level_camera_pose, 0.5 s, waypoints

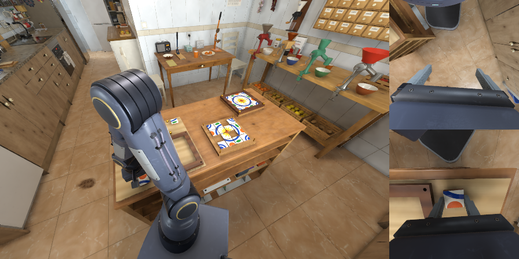R -253 637 260, 0 100 0, -88 0 -47, 48. L -462 343 -175, 0 100 0, -20 0 -98, 110. Base. Head -79 47. Camera 666, 0 73 68, 100 0 0
R437659315500600500412500453048 L385586206500600500480500402110 B500500500 E500500

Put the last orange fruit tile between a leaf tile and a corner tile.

R442646320500600500412500453039
